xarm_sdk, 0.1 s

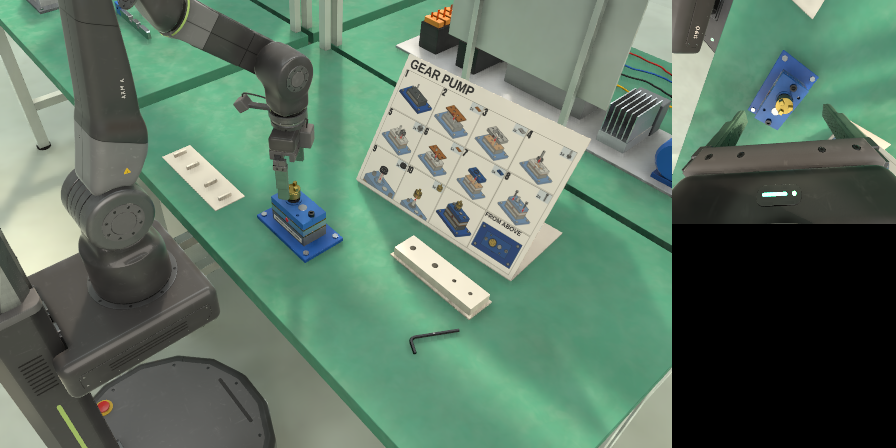R 394 -60 142, 0 0 -100, 77 64 0, 110. Base. Camera -110 -808 879, 46 55 -70, 78 -63 1
arm.set_servo_cartesian([393.6, -60.0, 142.3, -180.0, 0.2, 129.9])
arm.set_gripper_position(850)
base.move(0.0, 0.0, 0.0)

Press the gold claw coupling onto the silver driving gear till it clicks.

arm.set_servo_cartesian([373.9, -56.5, 195.0, -179.9, 0.2, 129.9])
base.move(-0.1, -0.1, 0.0)
